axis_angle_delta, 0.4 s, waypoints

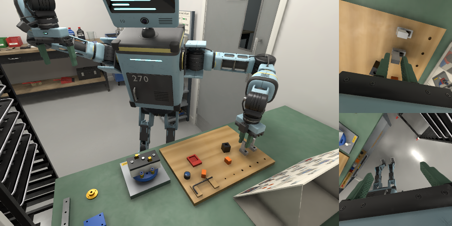R 410 -257 410, 0 0 -100, 0 -100 0, 110. L 356 507 73, 0 0 -100, 79 61 0, 27. Base. Camera 1008 296 603, -83 -16 -53, -19 98 0

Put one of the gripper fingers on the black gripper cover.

right position: 0.0 0.1 0.0; rotation: -0.52 0.85 0.08 0.2
left position: 0.0 0.0 -0.8; rotation: -0.16 -0.97 -0.18 0.1
base: -0.1 0.0 0.0
